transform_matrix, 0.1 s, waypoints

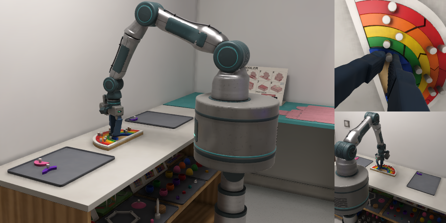R 572 -182 805, -1 0 -100, 66 -76 -1, 10. Base. Camera 113 1530 1332, 11 -97 -23, -99 -12 2
matrix: 0.755 0.655 -0.006 0.572 0.655 -0.755 0.004 -0.182 -0.002 -0.007 -1.000 0.805; gripper: 0.010
base: 0.000 0.000 0.000

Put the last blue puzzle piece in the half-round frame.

matrix: 0.755 0.655 -0.005 0.572 0.655 -0.755 0.004 -0.182 -0.001 -0.006 -1.000 0.801; gripper: 0.008
